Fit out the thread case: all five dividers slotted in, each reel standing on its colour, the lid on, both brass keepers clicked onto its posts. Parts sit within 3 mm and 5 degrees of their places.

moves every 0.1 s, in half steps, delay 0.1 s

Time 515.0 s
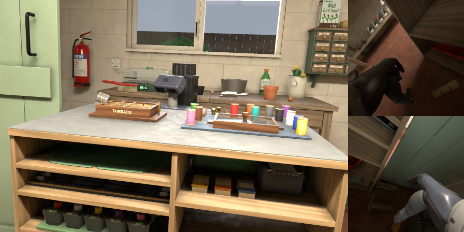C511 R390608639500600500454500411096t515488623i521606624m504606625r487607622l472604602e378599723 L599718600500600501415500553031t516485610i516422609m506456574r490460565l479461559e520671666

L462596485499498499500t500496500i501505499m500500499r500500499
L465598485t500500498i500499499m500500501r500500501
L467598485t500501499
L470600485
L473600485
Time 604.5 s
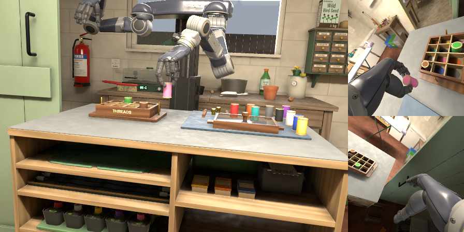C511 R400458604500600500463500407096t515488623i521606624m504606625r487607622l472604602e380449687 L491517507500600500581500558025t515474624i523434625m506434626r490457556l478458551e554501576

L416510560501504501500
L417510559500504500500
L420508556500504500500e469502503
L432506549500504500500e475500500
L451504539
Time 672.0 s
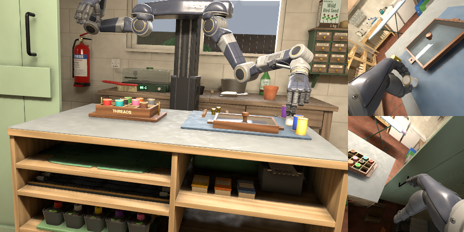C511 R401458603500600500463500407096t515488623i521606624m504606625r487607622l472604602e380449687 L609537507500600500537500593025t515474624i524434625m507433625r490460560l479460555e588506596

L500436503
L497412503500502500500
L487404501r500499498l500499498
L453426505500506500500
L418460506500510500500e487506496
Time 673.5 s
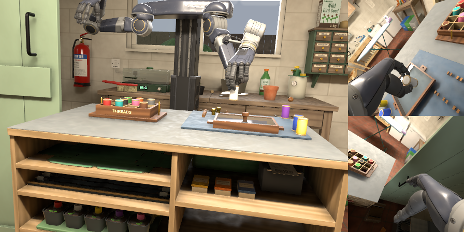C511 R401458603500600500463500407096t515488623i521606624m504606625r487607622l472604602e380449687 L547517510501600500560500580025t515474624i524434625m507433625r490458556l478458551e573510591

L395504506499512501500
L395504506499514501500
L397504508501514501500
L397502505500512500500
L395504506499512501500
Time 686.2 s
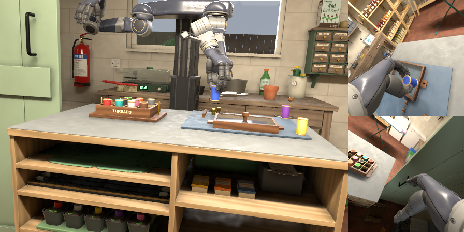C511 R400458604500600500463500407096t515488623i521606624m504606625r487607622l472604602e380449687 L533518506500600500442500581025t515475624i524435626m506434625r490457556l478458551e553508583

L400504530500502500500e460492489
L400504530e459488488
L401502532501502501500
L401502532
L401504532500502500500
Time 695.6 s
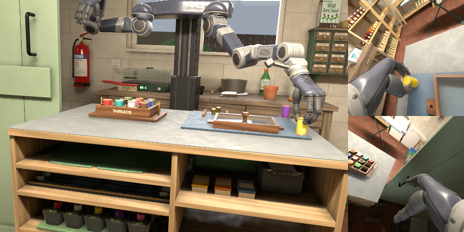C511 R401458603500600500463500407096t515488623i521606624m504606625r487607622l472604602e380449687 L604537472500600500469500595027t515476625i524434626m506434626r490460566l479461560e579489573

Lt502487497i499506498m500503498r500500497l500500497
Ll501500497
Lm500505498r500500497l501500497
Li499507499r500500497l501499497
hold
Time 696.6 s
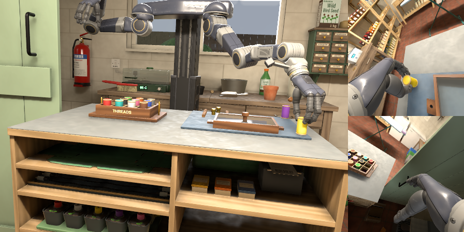C511 R401458603500600500463500407096t515488623i521606624m504606625r487607622l472604602e380449687 L604533472500600500469500595025t515474624i524434625m507434625r490459557l479460552e579489573

L496408504r499499499l500499499
L487402507500504500500
L455426517500512500500
L422460530500518500500r500499499l500499499
L401488537500522500500
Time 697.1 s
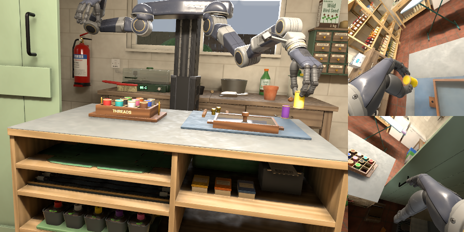C511 R401457604500600500463500407096t515488623i521606624m504606625r487607622l472604602e380449687 L595515475500600500477500597025t515474624i524434625m507434625r490458557l478459551e580490574

L397500539501524501500
L397504539501524501500
L397504539500524500500
L398504540500524500500e479530519
L397504539501524501500e482524516
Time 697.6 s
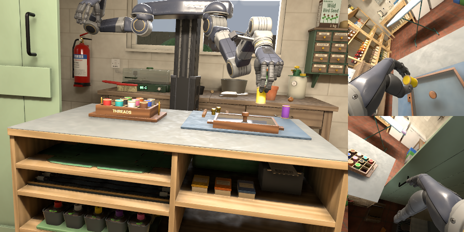C511 R401458604500600500463500407096t515488623i521606624m504606625r487607622l472604602e380449687 L567516485501600499499501600025t515474624i524434625m507434625r490458556l478458551e573501580

L400504539501522501500
L398504537501524501500
L398502537501524501500
L401502537500524500500
L401504537500524500500
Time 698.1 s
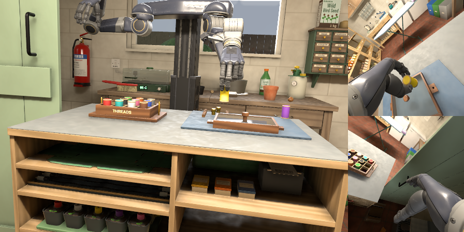C511 R400458603500600500463500407096t515488623i521606624m504606625r487607622l472604602e380449687 L539517495500600500521500598025t515474624i524434625m507434625r490458556l478458551e566506583

L400502539501524501500
L400502539501522501500
L401502537500522500500e477502497
L401504537500524500500e477498494
L401502537500524503500e473498493
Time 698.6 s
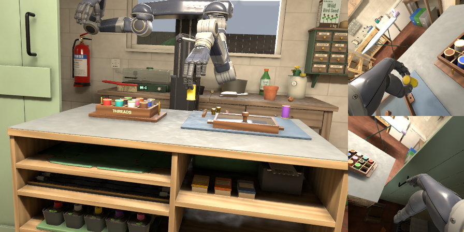C511 R400458604500600500463500407096t515488623i521606624m504606625r487607622l472604602e380449687 L511518505501600500542500591025t515474624i524434625m507434625r490458556l478458551e559508583

L401502537500524503500
L401502537500522500500
L400502536500522500500
L398502537499524501500
L401504537499524501500
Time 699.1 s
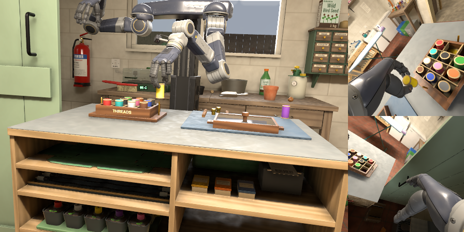C511 R400458604500600500463500407096t515488623i521606624m504606625r487607622l472604602e380449687 L483519515500600500561500579025t515474624i524434625m507434625r490458556l478458551e549506581

L403504539500522500500
L403502539501522501500
L401502537501524501500e456474485
L401500537499524501500e453472485
L405502536499522501500
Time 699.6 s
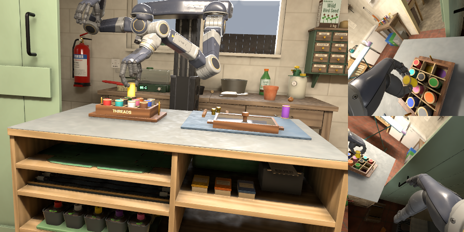C511 R400458604500600500463500407096t515488623i521606624m504606625r487607622l472604602e380449687 L455520525501600500577499564025t515474624i524434625m507434625r490458556l478458551e537500577

L421502532499518501500
L439500524499514501500
L469498514501508501500
L493498504501504501500
hold
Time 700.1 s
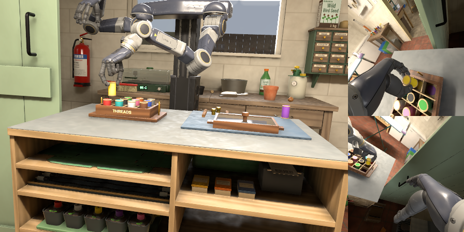C511 R400458604500600500463500407096t515488623i521606624m504606625r487607622l472604602e380449687 L441521530500600500584499555025t515474624i524434625m507434625r490458556l478458551e529496576

hold
hold
hold
L504498501
L506498500
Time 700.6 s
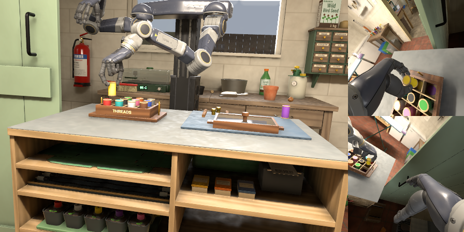C511 R400458604500600500463500407096t515488623i521606624m504606625r487607622l472604602e380449687 L441521530500600500584500555025t515474624i524434625m507434625r490458556l478458551e529497576

hold
L504498501
hold
hold
L504524501
L504552501499498501500
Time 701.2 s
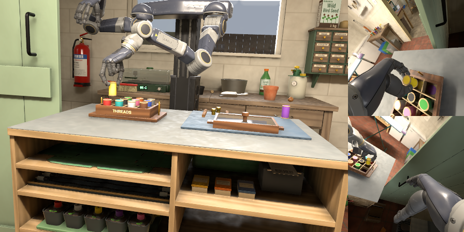C511 R400458604500600500463500407096t515488623i521606624m504606625r487607622l472604602e380449687 L441521530500600500584500555025t515474624i524434625m507434625r490458556l478458551e529497577

L504562501
L503556500
L501542501
L503524503
L503510503
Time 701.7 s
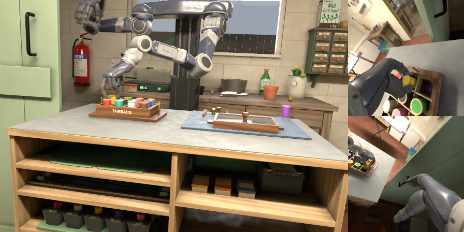C511 R400458604500600500463500407096t515488623i521606624m504606625r487607622l472604602e380449687 L441535530500600500583500555025t515474624i524434625m507434625r490458556l478458551e531502581

hold
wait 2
Lt501494499i500504499m500503499
Lt499500500i500501500m500501500
Lt500501500i500498500m500498500
Lt500502500i500497500m500497500
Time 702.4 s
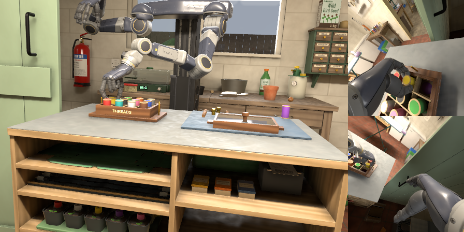C511 R400458604500600500463500407096t515488623i521606624m504606625r487607622l472604602e380449687 L442536530500600500583500555027t514475624i524434626m507433625r490458556l478458551e531502581

L504500501t500503500i500496500m500496500
Lt500505500i500494500m500495500r500501502l500501501
Lt500503500r500503503l501503503
Lr500501506l500501504
Lm500499500r500501504l500501503
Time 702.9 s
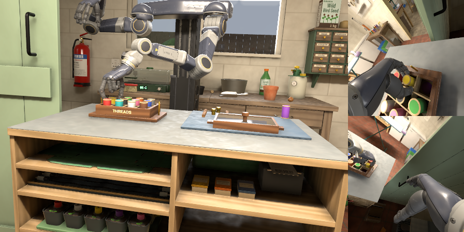C511 R400458604500600500463500407096t515488623i521606624m504606625r487607622l472604602e380449687 L442536530500600500583500555038t514480624i524427626m507427625r490460558l478460553e531502581

Lr500500503l500499504
L503482500t501500500r500500502l501501504
L504452501r500500502l501501504
L525436503500498500500t501501500i500499500m500499500r500500502
L558442507500494500500t500501500r500500502
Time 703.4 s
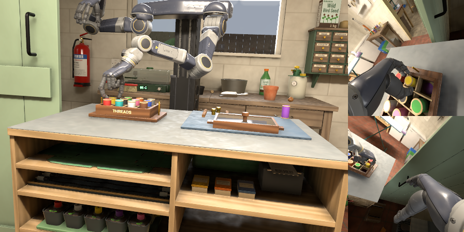C511 R400458604500600500463500407096t515488623i521606624m504606625r487607622l472604602e380449687 L443528530500600500583501556039t515480624i524426626m507426625r490460564l479461559e531501579

L585462508500490500500r500500502e552520504
L600484509501488499500
L609500509501486499500
L609504509500486500500
L608504511500488500500
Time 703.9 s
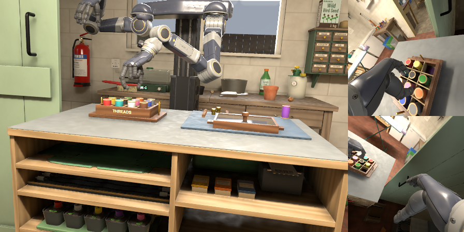C511 R401458604500600500463500407096t515488623i521606624m504606625r487607622l472604602e380449687 L467523532499600499577501564040t515481624i524426626m507426625r490460566l479461560e547510586

L608504511501488499500
L608504511501488499500
L609504509501486499500
L609504509501486499500
L609504509501488499500
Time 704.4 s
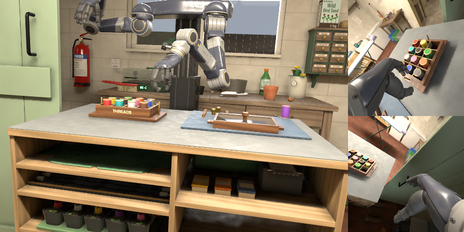C511 R400458604500600500463500407096t515488623i521606624m504606625r487607622l472604602e380449687 L495524534499600499568501573040t515481624i524426626m507426625r490460566l479461560e558519600

L608502511501488499500
L606502509501486499500
L606502509500486500500
L606502509500488500500
L606504509501488499500
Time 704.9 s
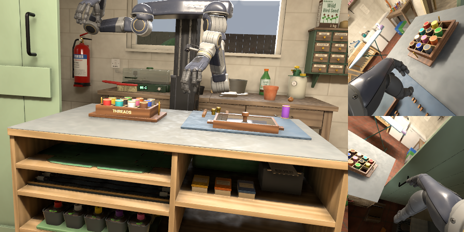C511 R400458604500600500463500407096t515488623i521606624m504606625r487607622l472604602e380449687 L524525537499600500558501581040t515481624i524426626m507426625r490460566l479461560e561523613

L606504509501486499500e513504524
L606502509500486500500
L606502509500486500500
L608502511501488499500
L606502509501488499500
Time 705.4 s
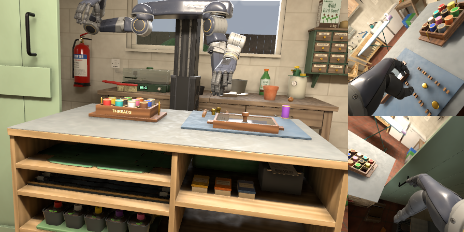C511 R400458604500600500463500407096t515488623i521606624m504606625r487607622l472604602e380449687 L553526539499600500548500588040t515481624i524426626m507426625r490460566l479461560e563524619

L606502509500486500500
L606502509500486500500
L606502509500488500500
L606502509500486497500
L606502509499486499500
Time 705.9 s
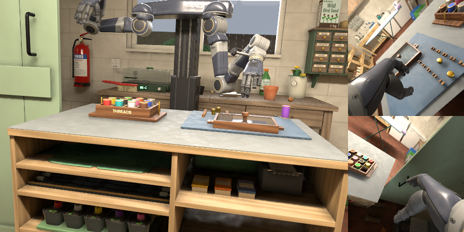C511 R401458604500600500463500407096t515488623i521606624m504606625r487607622l472604602e380449687 L585527541500600500535500594040t515481624i524426626m507426625r490460566l479461560e569522617

L606502509500486500500
L606502509500486500500
L605502511501488499500e545482491
L595502509501488499500
L579500508499490499500
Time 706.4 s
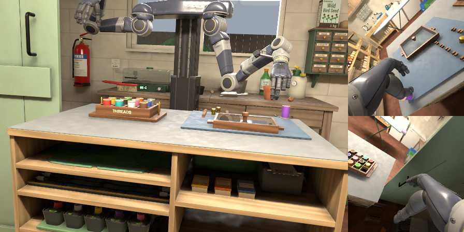C511 R401458603500600500463500407096t515488623i521606624m504606625r487607622l472604602e380449687 L611527544499600500525500597040t515481624i524426626m507426625r490460566l479461560e579518614

L551500505499494499500
L521500504
hold
hold
hold
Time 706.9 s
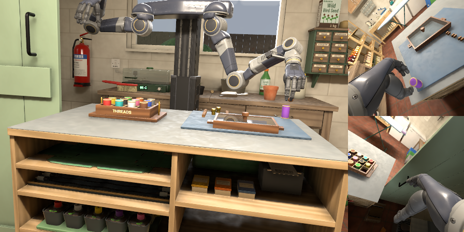C511 R401458603500600500463500407096t515488623i521606624m504606625r487607622l472604602e380449687 L620527544500600500521500598040t515481624i524426626m507426625r490460566l479461560e582517613

hold
hold
L499500504
hold
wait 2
L500520500
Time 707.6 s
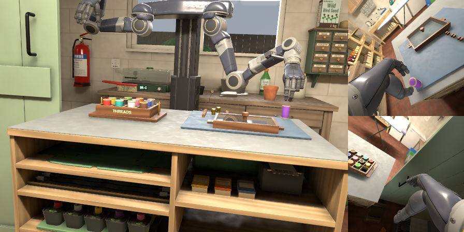C511 R401458604500600500463500407096t515488623i521606624m504606625r487607622l472604602e380449687 L619528544500600500521500598040t515481624i524426626m507426625r490460566l479461560e582517613

L500540500
L499544501
L500538503
L501522501
hold
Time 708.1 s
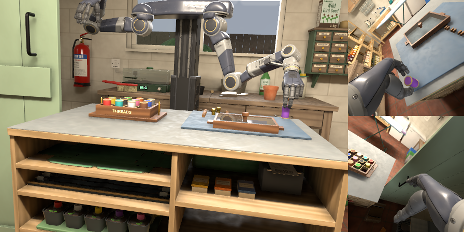C511 R401458603500600500463500407096t515488623i521606624m504606625r487607622l472604602e380449687 L619537544500600500521500598040t515481624i524426626m507426625r490460566l479461560e578519615

L500500503
Lt500496500i500505500m500504500
Lt500495500i500506500m500505500
Lt500495500i500506500m500505500
Lt500496500i499506500m500505500
Lt500496500i500506500m500505500
